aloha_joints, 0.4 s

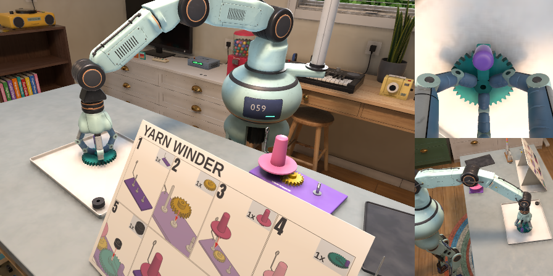R joints 48 71 50 4 55 -140, 445 -505 13, 0 0 -100, 0 100 0, 21, tips 0 -20 132, 16 9 132, -16 9 132. Torso joints 317. Base. Camera 1210 -110 515, -88 -8 -47, -11 99 4
[0.832, 1.247, 0.872, 0.070, 0.966, -2.438, 0.15, 0.000, -0.020, 0.132, 0.016, 0.009, 0.132, -0.016, 0.009, 0.132, 0.317, 0.000, 0.000, 0.000]

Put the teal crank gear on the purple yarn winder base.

[0.833, 1.228, 0.887, 0.070, 0.971, -2.429, 0.04, 0.000, -0.014, 0.129, 0.007, 0.004, 0.126, -0.006, 0.004, 0.126, 0.317, 0.000, 0.000, 0.000]
